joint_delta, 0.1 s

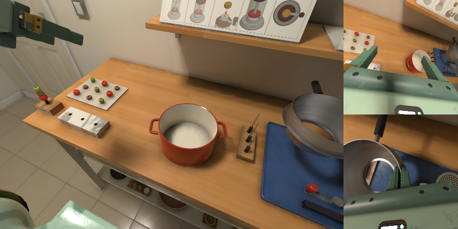R joints 82 55 -66 90 -124 86 -23, 599 -303 1076, 43 25 -87, 51 -86 1, 4. L joints -1 68 58 134 -124 111 -5, 372 403 1245, 77 -22 -60, -11 -97 21, 110. Torso joints 355. Base. Camera 134 32 1391, 63 28 -73, 40 -92 0

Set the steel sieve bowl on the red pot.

R536458495521488538527496 L500500500500500500499500 B500500500
